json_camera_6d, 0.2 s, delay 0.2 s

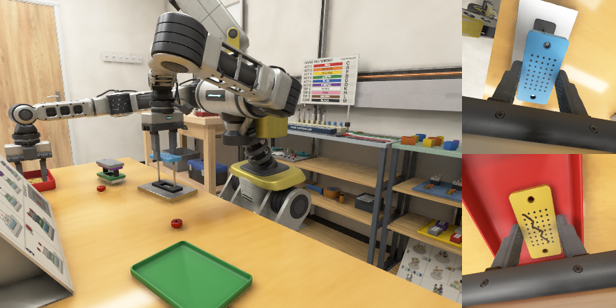R -614 86 862, 0 98 22, 77 -14 62, 45. L -190 1 801, 0 98 21, -64 16 -75, 45. Base. Camera 290, 0 -98 -22
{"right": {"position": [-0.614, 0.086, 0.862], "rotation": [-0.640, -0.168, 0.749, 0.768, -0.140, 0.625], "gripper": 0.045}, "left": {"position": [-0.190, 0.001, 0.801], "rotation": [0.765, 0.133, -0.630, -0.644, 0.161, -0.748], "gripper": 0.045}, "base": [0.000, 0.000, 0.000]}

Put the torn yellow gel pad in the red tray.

{"right": {"position": [-0.614, 0.087, 0.862], "rotation": [-0.640, -0.168, 0.750, 0.769, -0.139, 0.625], "gripper": 0.056}, "left": {"position": [-0.191, 0.013, 0.803], "rotation": [0.765, 0.136, -0.630, -0.644, 0.161, -0.747], "gripper": 0.035}, "base": [0.000, 0.000, 0.000]}
